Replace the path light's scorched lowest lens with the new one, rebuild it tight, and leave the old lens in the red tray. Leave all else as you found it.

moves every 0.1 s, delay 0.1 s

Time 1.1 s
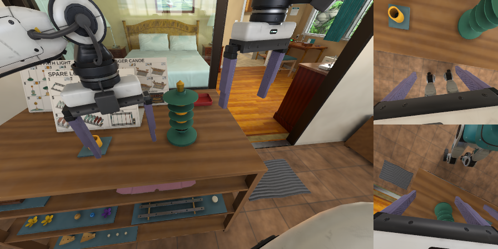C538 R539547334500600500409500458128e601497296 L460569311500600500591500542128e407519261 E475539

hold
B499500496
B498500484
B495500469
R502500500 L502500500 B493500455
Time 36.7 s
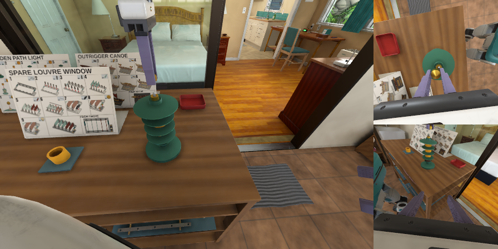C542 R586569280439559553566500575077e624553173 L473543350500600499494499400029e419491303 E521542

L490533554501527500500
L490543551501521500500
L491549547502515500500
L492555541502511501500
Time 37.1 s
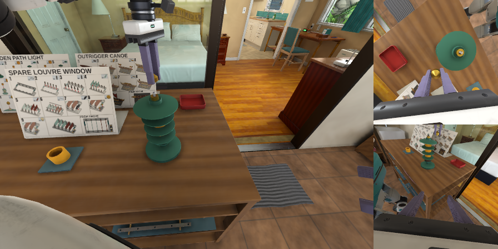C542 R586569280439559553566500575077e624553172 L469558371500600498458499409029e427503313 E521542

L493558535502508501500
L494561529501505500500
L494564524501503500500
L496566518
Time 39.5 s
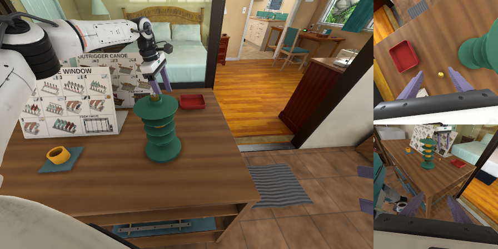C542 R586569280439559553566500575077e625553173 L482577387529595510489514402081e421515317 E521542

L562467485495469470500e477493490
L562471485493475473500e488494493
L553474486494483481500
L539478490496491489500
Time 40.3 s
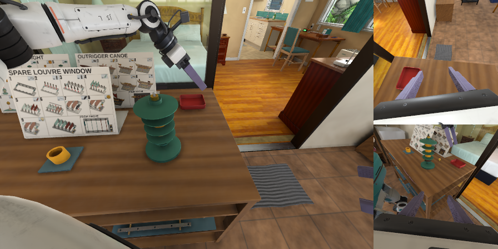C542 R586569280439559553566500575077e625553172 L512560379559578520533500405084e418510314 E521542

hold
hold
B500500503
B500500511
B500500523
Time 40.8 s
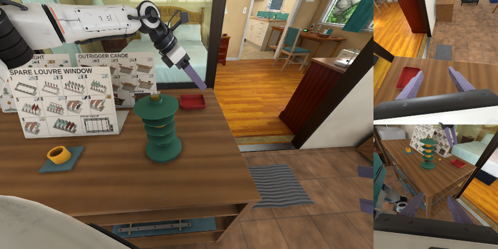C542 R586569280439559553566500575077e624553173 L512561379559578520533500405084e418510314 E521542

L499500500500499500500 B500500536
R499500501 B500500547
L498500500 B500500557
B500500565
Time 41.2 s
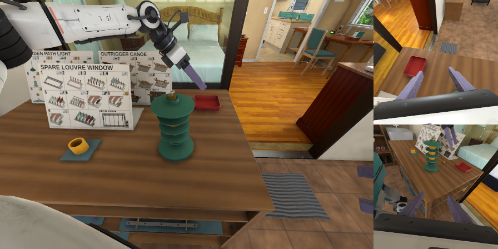C542 R586569280439559553566500575077e625553173 L512561379559578521533500406084e417510314 E521542

B500500570
B500500574
L500500500 B500500576
B500500576
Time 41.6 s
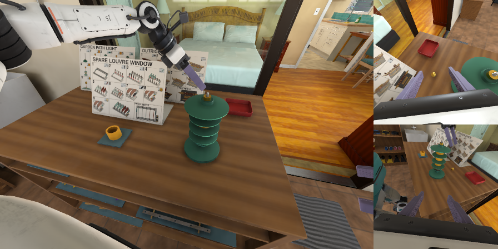C542 R586569280439559553566500575077e625553173 L512561379559578521533500406084e417510314 E521542

B500500573
B500500569
R500500500 B500500563
B500500555
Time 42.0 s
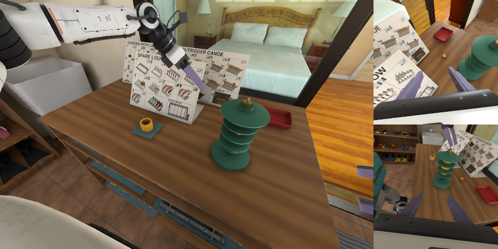C542 R586569280439559553566500575077e625553173 L512561379559578521533500406084e417510314 E521542

B500500544
L501500500 B500500533
B500500522
R501500499 L502500500
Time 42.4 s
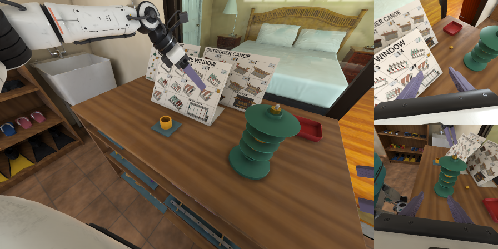C542 R586569280439559553566500575077e625553173 L512561379559578521533500406084e417510314 E521542

L502500500
hold
hold
L499500500
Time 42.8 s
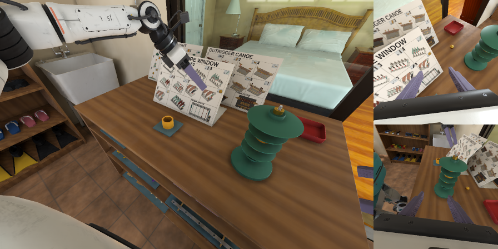C542 R586569280439559553566500575077e624553172 L512561379559578521533500406084e418510314 E521542

hold
hold
R497513512503501503500
R493526523506501506500
R492529526509501509500
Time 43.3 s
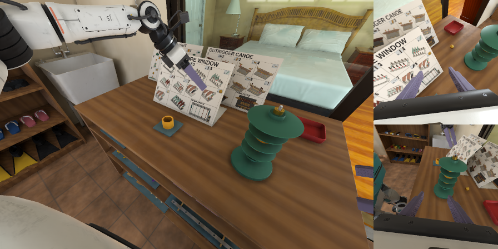C542 R585573283438555555566500575077e625553173 L512561379559578521533500406084e418510314 E521542

R493526526511502511500e502499504
R495525525512504512500e500510506
R496529528515505515500e490547509
R493534533519505519500e478576516
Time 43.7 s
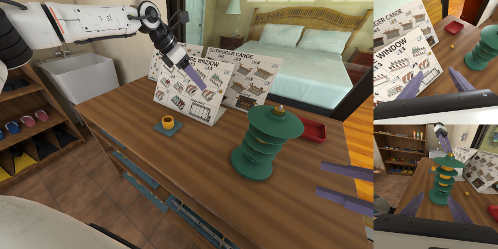C542 R583584294432535565569499572077e624561176 L512561379559578521533500406084e418510314 E521542

R490534532519504519500e471575521
R490530525514503514500
R492520515508502508500
R496509506
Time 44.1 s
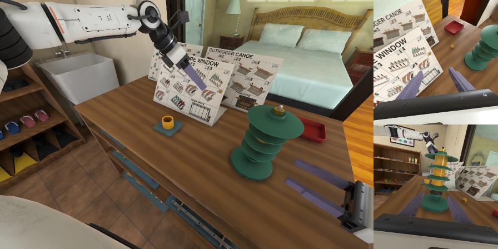C542 R579598306431501572572500569077e612587184 L512561379559578521533500406084e418510314 E521542

hold
hold
R490500510
R480501521
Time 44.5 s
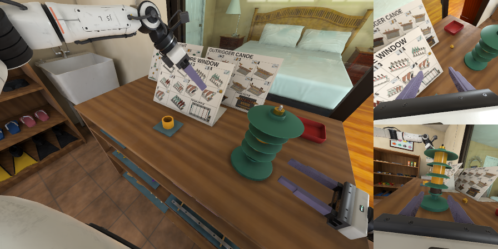C542 R578599307432500573573500568077e611588186 L512561379559578521533500406084e418510314 E521542

R476501525
R477501525
R476501525
R476501526
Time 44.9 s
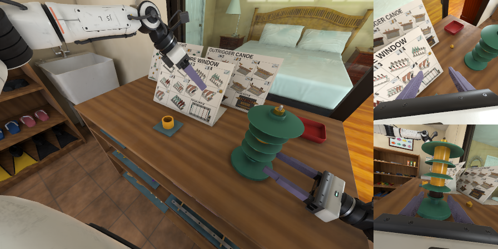C542 R567599318431500573573500569077e609593196 L512561379559578521533500406084e418510314 E521542

R477500526
R477500525
R477500523
R480500521
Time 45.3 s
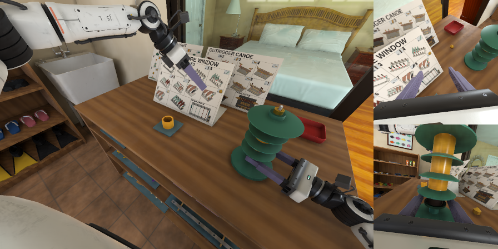C542 R557600329431500573573500569077e606596206 L512561379559578521533500406084e418510314 E521542

R489500513
hold
hold
hold
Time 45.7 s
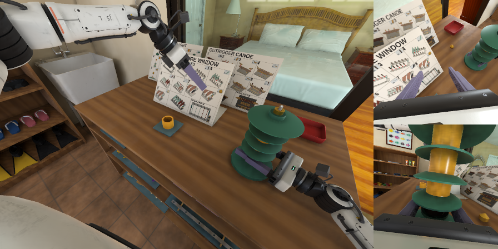C542 R553599334431500573573500569077e605597210 L512561379559578521533500406084e418510314 E521542

hold
hold
R500495500
R500489500
R500484500
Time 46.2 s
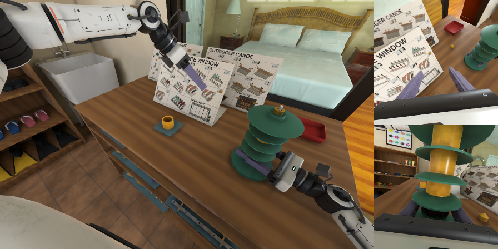C542 R553598334432500573573500568077e606596209 L512561379559578521533500406084e418510314 E521542

R499479500
R499467500
R499460500
R500456500
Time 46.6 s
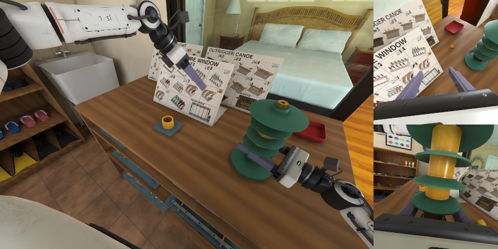C542 R553588333432500573573500568077e611590210 L512561379559578521533500406084e418510314 E521542

R500455500
R500455499
R500455499
R500455500
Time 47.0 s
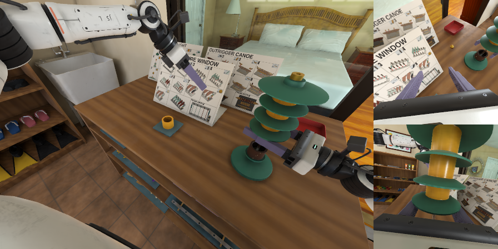C542 R553569333432500573573500568077e619580213 L512561379559578521533500406084e418510314 E521542

R500455500e516468508
R500455500e515467508
R500457499e511472508
R500463499
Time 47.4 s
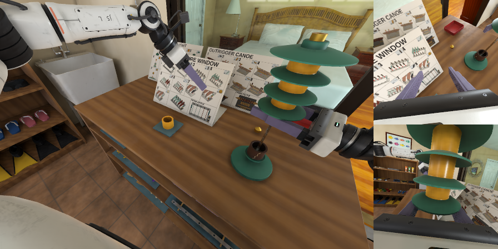C542 R553550333431500573573500569077e625567216 L512561379559578521533500406084e418510314 E521542

R501471500
R500483500
hold
hold
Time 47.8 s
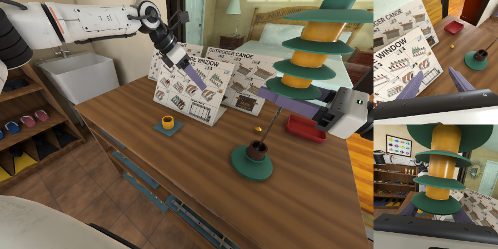C542 R553540333431500573573500569077e626562218 L512561379559578521533500406084e418510314 E521542

hold
hold
R491498489500498500500 L504503495500501500500
R480497479500495500500 L510506488500504500500
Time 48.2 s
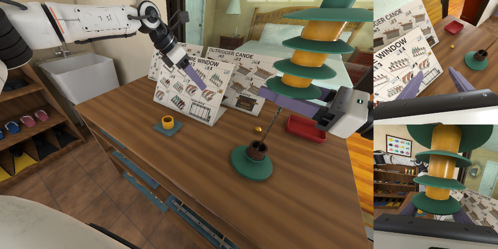C542 R552540333431500573573500569077e626563217 L512561379559578521533500406084e418510314 E521542

R475496473500494499500 L522513474499513500500
R474496473500494499500 L534519460497524499500
R477498475500494500500 L541524452496534496500
R479498478499494500500 L542523449496541493500
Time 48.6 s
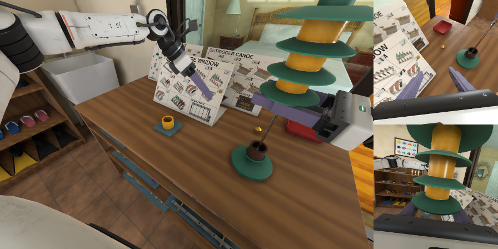C542 R542539322425500567567500575077e627562214 L524567366563578502508497400084e425517318 E521542

R480497479499494500500 L541523448497543489500
R479497478500494499500 L540523448497541486500
R477498475500494500500 L538525453497533486500
R475497473500494500500 L535524459497525488500
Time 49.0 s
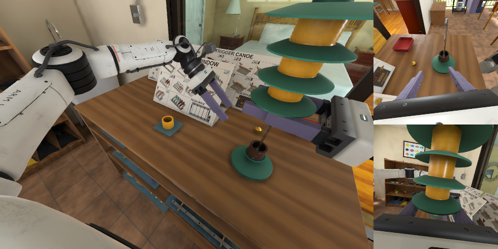C542 R533538312420500560560500580077e628561213 L542578344563566459448496415084e444534323 E521542

R476497475500494500500 L524518473498514492500
R480497479500495500500 L513510486500505497500
R488498487500497499500 L505504496
L501501499
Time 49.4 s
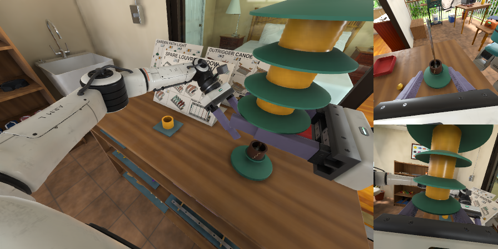C542 R523538302416499554554500584077e628560212 L551584334560559446433500426084e452539322 E521542

hold
hold
hold
hold
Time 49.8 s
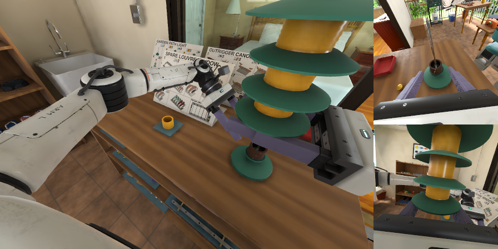C542 R523538302415500553553500585077e628560212 L551585334560559446433500425084e452539323 E521542

L509508492500500500495
L517516484500500500490
L521520480
L521520481
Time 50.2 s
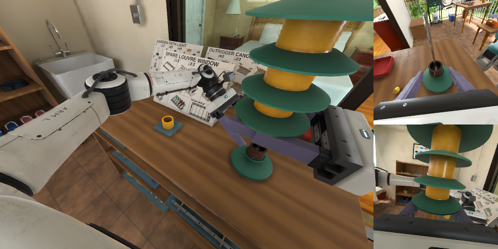C542 R523538302415500553553500585077e628560212 L557590328560559446433500426074e455542322 E521542

L520520482
L517518484
L510510491
hold
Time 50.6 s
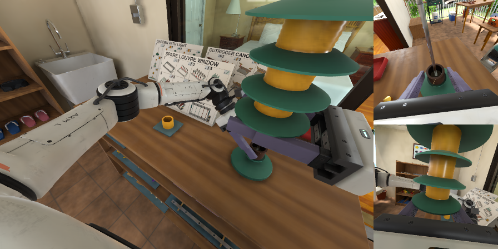C542 R523538302415500553553500585077e628560212 L564597322560560446433500426074e459546321 E521542

L500500500
L500500500500500500476
hold
hold
L500500499
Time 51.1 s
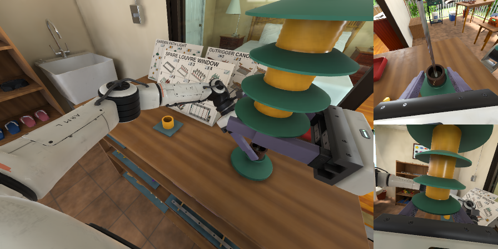C542 R523538302415500553553500585077e628560212 L564597322560560446433500426061e459546321 E521542

hold
hold
L500500500500500500494
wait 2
L500489500
L500475500
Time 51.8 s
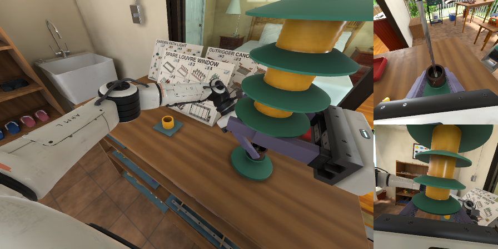C542 R523538302415500553553500585077e628560212 L564597322560560446433500426054e459545321 E521542

L500457500
L500445499
L500436499
L500433499
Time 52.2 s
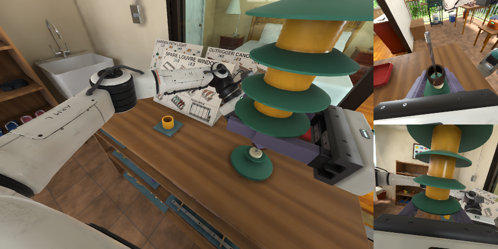C542 R523538302415500553553500585077e628560212 L564577322560560447433500425054e458533321 E521542

L500432500
L500433499
L500442499
L500455499
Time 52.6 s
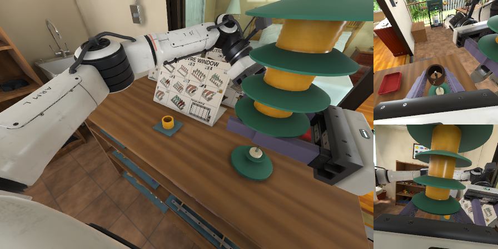C542 R523538302415500553553500585077e628560212 L564548322560560446433500425054e461520318 E521542

L500476500
L500492500
L500499500
hold
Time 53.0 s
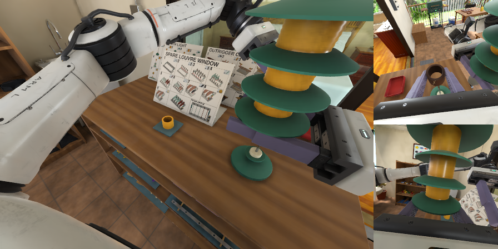C542 R523538302415500553553500585077e628560212 L564539322560560446433500426054e463517317 E521542

B500500499
B500500489
B500500472
B500500456
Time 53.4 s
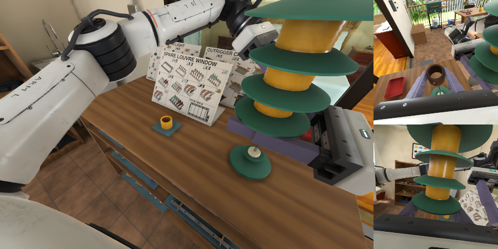C542 R523538302415500553553500585077e628560212 L564539322560559446433500426054e463517317 E521542

L502500498 B500500445
R501498499 B500500443
B500500449
B500500462
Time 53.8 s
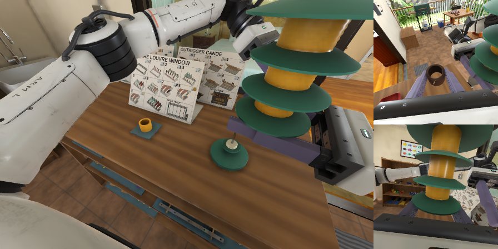C542 R523538302415500553553500585077e628560212 L564539322559560446433500426054e463517317 E521542

L499499500500500499500 B500500480
hold
R498500500 L498500502 B500500500
L499500501 B500500499
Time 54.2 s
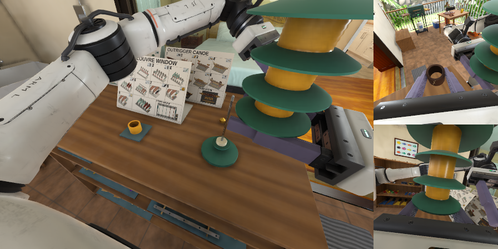C542 R523538302415500553553500585077e628560212 L564539322560559446433500426054e463517317 E521542

B500500497
R501498500 B500500495
B500500494
B500500493
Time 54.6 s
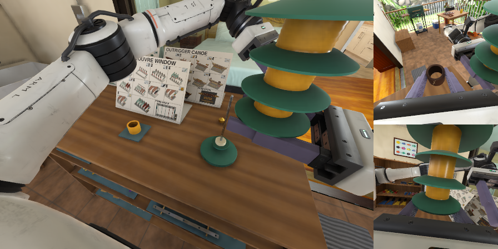C542 R523538302415500553553500585077e628560212 L564539322560559446433500426054e463517317 E521542

B500500492
B500500491
B500500490
B500500489
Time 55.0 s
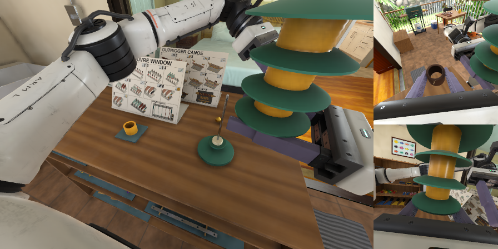C542 R523538302415500553553500585077e628560212 L564539322560559446433500426054e463517317 E521542

B500500488
B500500487
B500500486
B500500486
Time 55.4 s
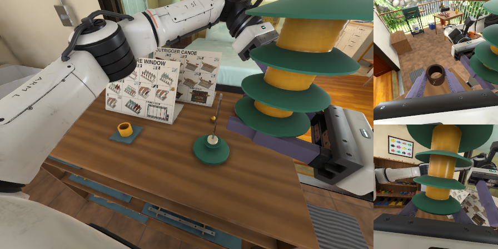C542 R523538302415500553553500585077e628560212 L564539322560559446433500426054e463517317 E521542

B500500485
B500500485
B500500484
B500500483
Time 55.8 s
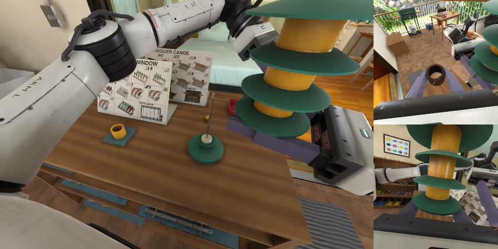C542 R523538302415500553553500585077e628560212 L564539322560559446433500426054e463517317 E521542

B500500483
B500500483
B500500483
B500500482
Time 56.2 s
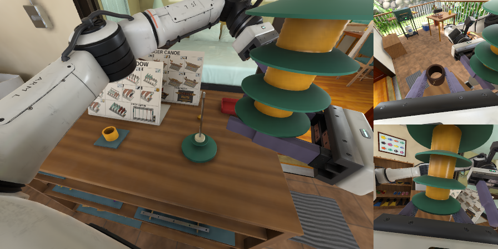C542 R523538302415500553553500585077e628560212 L564539322560559446433500426054e463517317 E521542

B500500482
B500500482
B500500482
B500500482
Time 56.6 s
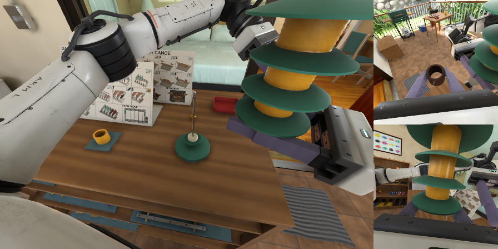C542 R523538302415500553553500585077e628560212 L564539322560559446433500426054e463517317 E521542

B500500482
B500500483
B500500483
B500500483
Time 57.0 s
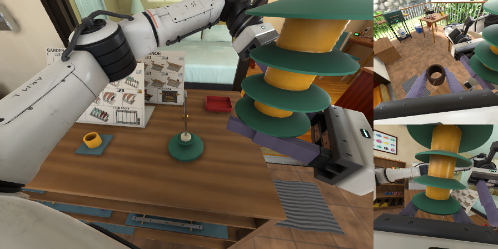C542 R523538302415500553553500585077e628560212 L564539322560559446433500426054e463517317 E521542

B500500484
B500500485
B500500485
B500500486
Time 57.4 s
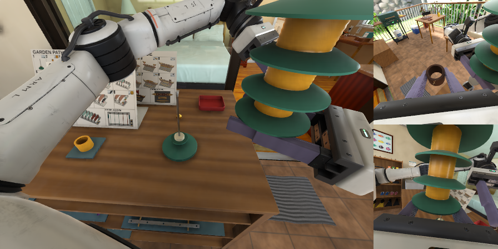C542 R523538302415500553553500585077e628560212 L564539322560559446433500426054e463517317 E521542

B500500486
B500500487
B500500488
B500500489
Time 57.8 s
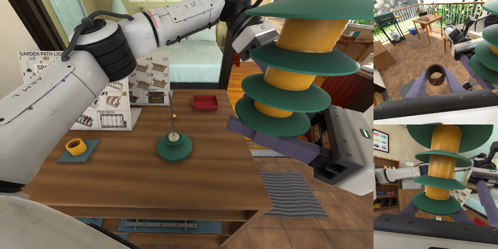C542 R523538302415500553553500585077e628560212 L564539322560559446433500426054e463517317 E521542

B500500490
B500500491
B500500492
B500500493
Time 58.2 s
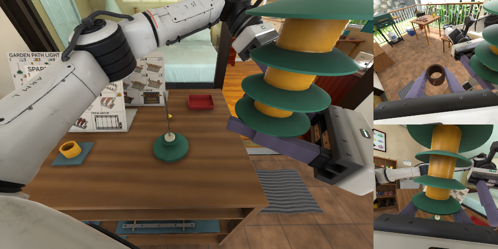C542 R523538302415500553553500585077e628560212 L564539322560559446433500426054e463517317 E521542

B500500494
B500500495
B500500496
hold
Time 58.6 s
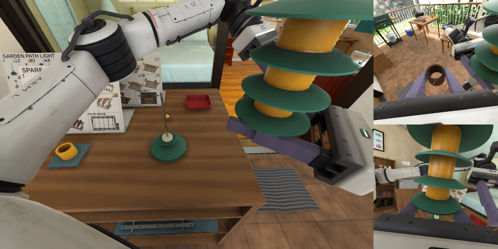C542 R523538302415500553553500585077e628560212 L564539322560559446433500426054e463517317 E521542

B500500499
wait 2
R500500500 L491509518501496502500
L482519537501490504500
L476526551502482506500
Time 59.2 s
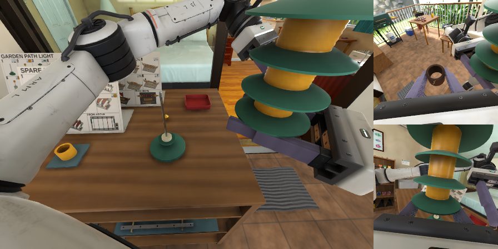C542 R523538302415500553553500585077e628560213 L561542327561561449436500423054e460518318 E521542

L474528558503476507500
L472528561503471508500
L471528563503468507500
L471526563504468505500
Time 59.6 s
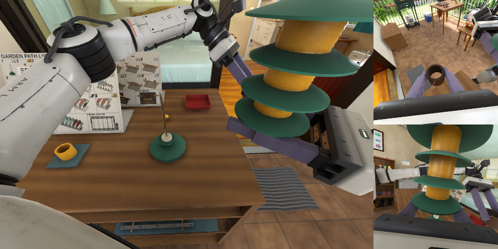C542 R523538302415500553553500585077e628560212 L550554352568569476470497405054e445519321 E521542

L471526563503468503500
L471526562503468501500
L470526562503469499500
L470526561503471497500
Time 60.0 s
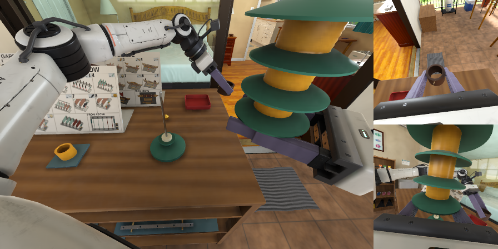C542 R523538302415500553553500585077e628560212 L537566380569572513518501402054e434519320 E521542

L470527561503472496500
L470528560503474495500
L470529559503476495500
L471531557504479495500
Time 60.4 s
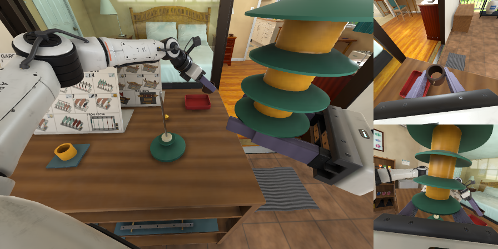C542 R523538302415500553553500585077e628560212 L524578406562566542555501416054e434525322 E521542

L473534553504482494500
L479535541503487495500
L487531527502492497500
L494519513501495499500
